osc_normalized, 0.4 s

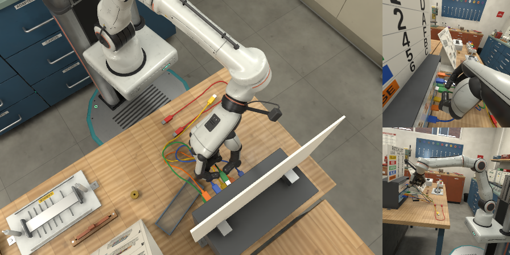R 718 -146 141, 44 -19 -88, -32 -95 4, 1, tips 26 51 154, 26 81 156, 9 64 89, -15 62 79, -32 59 72. Base. Camera 838 -335 955, -31 26 -91, 71 70 -4

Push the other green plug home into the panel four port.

[0.051, -0.009, 0.001, -0.001, -0.007, -0.042, 1.00, -0.001, 0.007, -0.004, 0.003, -0.008, -0.005, 0.000, 0.000, 0.000, 0.000, 0.000, 0.000, 0.000, 0.000, 0.000, 0.000, 0.000, 0.000]
